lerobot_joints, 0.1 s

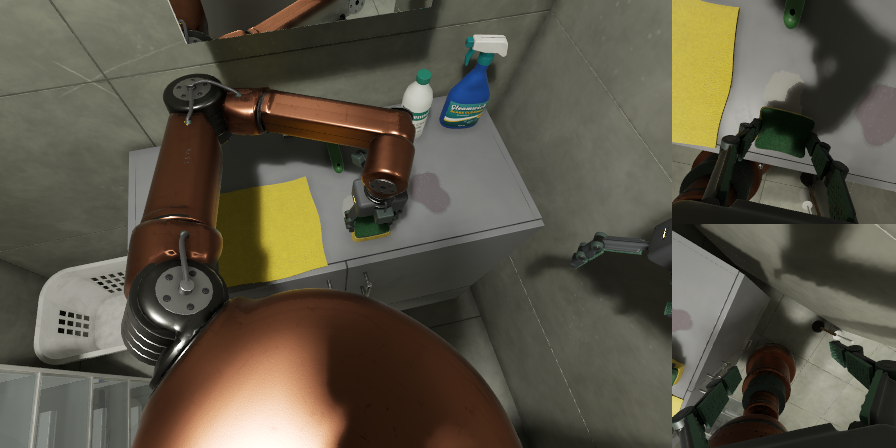R joints 88 83 -62 129 109 -93 68, 480 -270 235, 0 0 -100, 0 -100 0, 138. L joints 66 56 -60 117 -105 96 -64, 447 161 52, 8 7 -99, 69 -72 0, 78. Torso joints 361. Camera 96 33 820, 36 23 -91, 53 -85 0
{"right_j1.pos": 88.4, "right_j2.pos": 82.6, "right_j3.pos": -62.5, "right_j4.pos": 129.3, "right_j5.pos": 109.2, "right_j6.pos": -92.7, "right_j7.pos": 67.9, "right_grip.pos": 100, "left_j1.pos": 65.9, "left_j2.pos": 56.0, "left_j3.pos": -59.9, "left_j4.pos": 117.4, "left_j5.pos": -105.4, "left_j6.pos": 95.7, "left_j7.pos": -63.9, "left_grip.pos": 56, "t1.pos": 361.4}

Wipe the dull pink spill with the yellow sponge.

{"right_j1.pos": 88.4, "right_j2.pos": 82.6, "right_j3.pos": -62.5, "right_j4.pos": 129.3, "right_j5.pos": 109.1, "right_j6.pos": -92.7, "right_j7.pos": 67.9, "right_grip.pos": 100, "left_j1.pos": 70.5, "left_j2.pos": 51.0, "left_j3.pos": -59.4, "left_j4.pos": 111.8, "left_j5.pos": -103.3, "left_j6.pos": 98.3, "left_j7.pos": -64.0, "left_grip.pos": 56, "t1.pos": 361.4}
